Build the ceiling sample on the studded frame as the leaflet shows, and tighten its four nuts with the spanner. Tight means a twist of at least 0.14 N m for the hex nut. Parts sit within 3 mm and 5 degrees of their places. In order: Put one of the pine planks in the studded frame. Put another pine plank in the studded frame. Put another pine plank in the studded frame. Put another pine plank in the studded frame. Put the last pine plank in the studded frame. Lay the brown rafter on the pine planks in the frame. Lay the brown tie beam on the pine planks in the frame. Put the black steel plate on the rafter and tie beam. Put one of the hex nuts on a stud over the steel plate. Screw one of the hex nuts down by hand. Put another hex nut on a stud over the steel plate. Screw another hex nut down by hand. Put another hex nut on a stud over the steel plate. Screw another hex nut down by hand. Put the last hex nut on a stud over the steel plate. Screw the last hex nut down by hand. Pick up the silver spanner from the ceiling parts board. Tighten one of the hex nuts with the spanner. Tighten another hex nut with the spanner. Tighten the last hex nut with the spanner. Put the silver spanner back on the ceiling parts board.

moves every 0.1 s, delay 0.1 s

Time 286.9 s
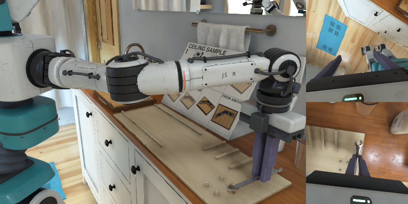C521 R561593379500600500549500413013e487536377 L337557544500600500591500458128e268516528

R476482536500492500500
R472492542500490501500
R470498544501490501500
R470501545501490501500
R469501545501490501500
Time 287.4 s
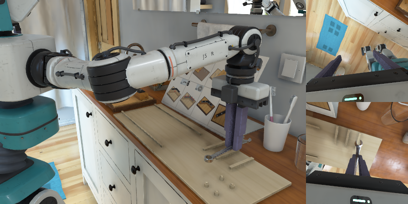C521 R547588401501600499564498423013e479534370 L337557544500600500591500458128e268516528

R470500546501490501500
R470500546501490501500e502504501
R470501546501490501500e506505504
R469501545501490501500e509505506
R469500545501489502500
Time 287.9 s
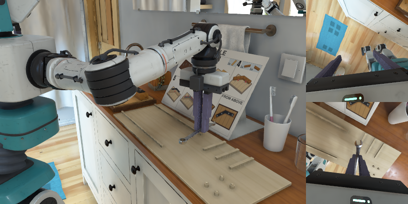C521 R530588425501600499577499436013e480535371 L337557544500600500591500458128e268516528

R470500545501489501500
R470501546500490501500
R470500546501490501500
R470500545501490501500
R470501544500490501500
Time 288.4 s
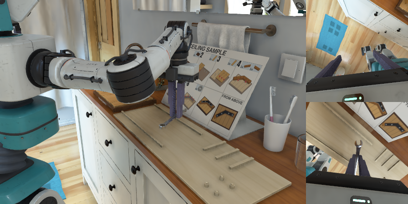C521 R514588450501600500588499453013e491537381 L337557544500600500591500458128e268516528

R470501544500490501500
R471500545501490500500
R471500544501490500500
R470500544501490501500
R470500544500490501500
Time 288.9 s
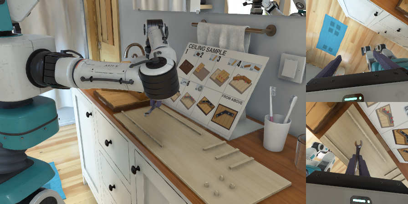C521 R498588475500600500596500471013e506544404 L337557544500600500591500458128e268516528

R471500545500490500500
R471499545500490500500e512511558
R470499544501490500500e505503557
R470499544501490500500e501494553
R470501544501490501500e498487549
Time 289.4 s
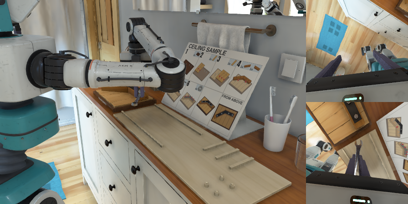C521 R481588499500600499599499490013e511548437 L337557544500600500591500458128e268516528

R471500544501490501500e494481546 Le500501500
R471500545501490500500e490483546
R470500545501490500500e486483546
R470500544501490500500e483486544
R471499544501490500500e479490544
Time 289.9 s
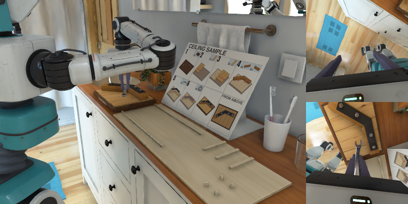C521 R465588524501600499600499509013e504538463 L337557544500600500591500458128e268516528

R471500544501490501500e476495543
R473500542501490501500e476497537
R476502537501492500500
R483506526501494500500
R491510515
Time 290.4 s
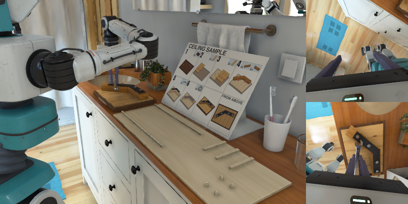C521 R451589544501600499597500525013e491537484 L337557545500600500591500458128e268516528

R497508506501499501500
hold
hold
hold
R500502500503500495500
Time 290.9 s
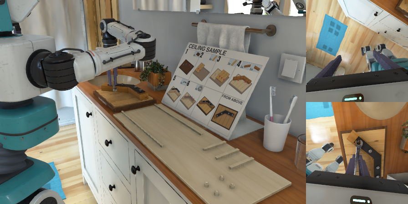C521 R450591546500600500597500526013e491538484 L337557544500600500591500458128e268516528

R499505500506500491500
R499506499507500490500
R500505499506500490500
R501502501503500494500
R501501501
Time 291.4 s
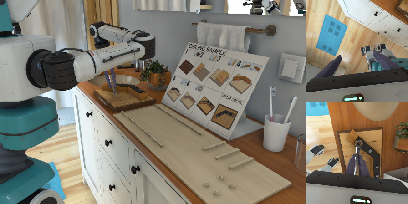C521 R450594546517598510595481525013e490537485 L337557544500600500591500458128e268516528

R501500501499500501500
R502500501499500503500
R501499500496500507500
R500499500494500510500
R499500501494500509500
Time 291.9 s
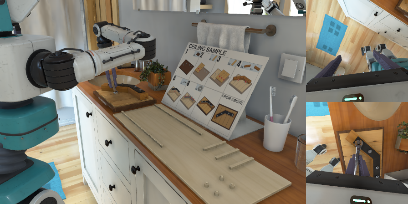C521 R451593546506600504596493526013e491538484 L337557544500600500591500458128e268516528

R499502501496500507500
hold
hold
R499502501
hold
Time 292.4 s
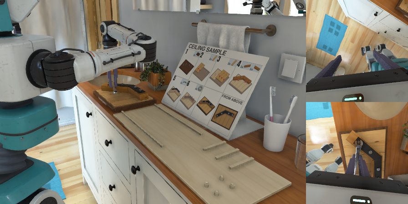C521 R450594547500600501597500526013e491540484 L337557544500600500591500458128e268516528

R500502500499500500500
hold
R500502500499500499500
R500502498502500495500
R500502497504500492500
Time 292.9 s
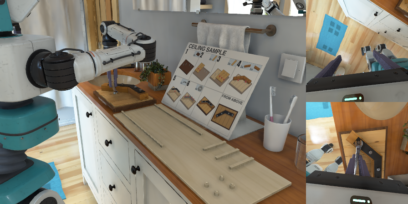C521 R450594547503600503597497526013e491539484 L337557544500600500591500458128e268516528

R499501497504500491500
R498501498504500493500
R500501500502500496500e499494500
R501500501
R502500501
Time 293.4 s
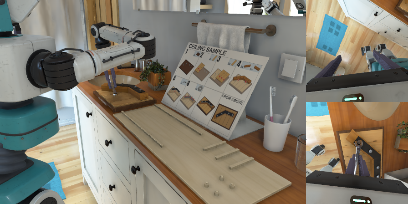C521 R450594546513599508596485525013e490537484 L337557544500600500591500458128e268516528

R502500501499500502500
R502500501498500503500
R502500501497500504500
R501500500496500506500
R501500500495501507500
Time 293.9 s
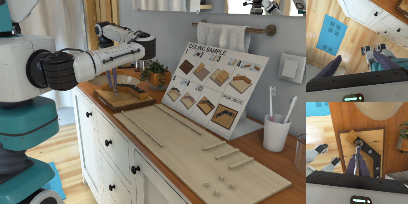C521 R451594546506600504596494527013e491538484 L337557544500600500591500458128e268516528

R500501500496501505500
R499502501498501502500
hold
R498501502
hold
